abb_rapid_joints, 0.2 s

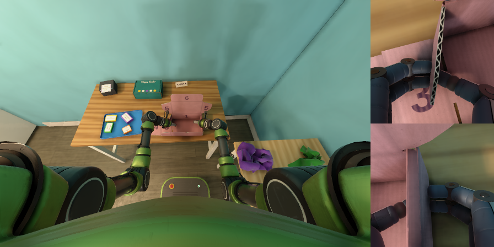R joints -3 -2 92 46 -60 65, 585 -131 16, 62 1 -79, 1 -100 0, 4, tips 0 -19 125, 12 2 127, -12 2 128. L joints 0 5 87 47 -84 58, 568 119 8, 45 -16 -88, -34 -94 0, 0, tips 0 7 128, 12 -8 129, -12 -8 129. Torso joints 640. Base. Head 0 61. Camera 93 1 848, 49 0 -87, 0 -100 0
T_ROB_R: MoveAbsJ [-2.6,-1.6,91.9,46.1,-60.5,65.0], vmax, fine, tool0;
T_ROB_R: g_MoveTo 4.1;
T_ROB_R: Set_thumb [0.0,-19.3,125.1];
T_ROB_R: Set_index [11.5,1.9,127.4];
T_ROB_R: Set_middle [-11.5,1.9,128.2];
T_ROB_L: MoveAbsJ [0.0,4.9,86.7,47.2,-83.8,57.7], vmax, fine, tool0;
T_ROB_L: g_MoveTo 0.0;
T_ROB_L: Set_thumb [0.0,7.1,128.2];
T_ROB_L: Set_index [11.5,-7.6,129.4];
T_ROB_L: Set_middle [-11.5,-8.0,129.1];
Set_torso [639.7];
Set_base [0.0,0.0,0.0];
Set_head [0.0,60.8];

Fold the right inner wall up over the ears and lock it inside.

T_ROB_R: MoveAbsJ [-2.7,-1.1,89.1,46.4,-59.0,63.6], vmax, fine, tool0;
T_ROB_R: g_MoveTo 0.0;
T_ROB_R: Set_thumb [0.0,-13.8,123.1];
T_ROB_R: Set_index [11.5,-2.1,125.9];
T_ROB_R: Set_middle [-11.5,-2.6,126.2];
T_ROB_L: MoveAbsJ [0.2,5.0,85.7,47.5,-83.7,57.4], vmax, fine, tool0;
T_ROB_L: Set_thumb [0.0,-1.2,123.3];
T_ROB_L: Set_index [11.5,0.4,124.5];
T_ROB_L: Set_middle [-11.5,-2.0,127.7];
Set_torso [638.3];
Set_head [-0.1,60.8];
